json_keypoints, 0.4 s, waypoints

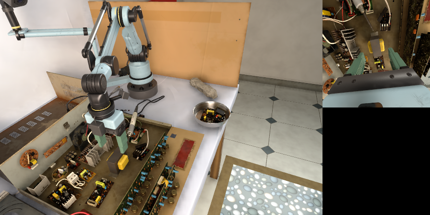R 451 -195 112, 0 0 -100, 65 76 0, 68. Camera 928 -160 557, -78 21 -58, 31 95 -7
{"arm": {"points": [451.1, -195.2, 231.9, 422.4, -228.7, 111.9, 479.5, -161.9, 111.8]}}

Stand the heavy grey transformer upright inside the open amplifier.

{"arm": {"points": [450.8, -195.2, 268.0, 422.3, -228.7, 148.0, 479.3, -161.8, 148.0]}}
